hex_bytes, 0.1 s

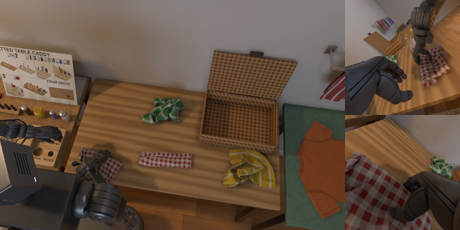R -350 1405 455, 0 100 0, 36 0 93, 40, tips 13 13 104, 17 65 105, 3 66 105, -10 67 102, -23 72 92. L -546 1268 505, 26 97 3, -96 26 -11, 27, tips 13 -20 104, 17 -59 105, 3 -59 105, -10 -59 102, -23 -61 92. Base. Camera 1420, 1 89 45, 100 -1 0

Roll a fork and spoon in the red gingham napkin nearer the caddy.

80080080080080080099380080E8008007ED8008007ED8008007ED800800800800800800800800800800AA3800800800800800800800800800800800800800800800800800800
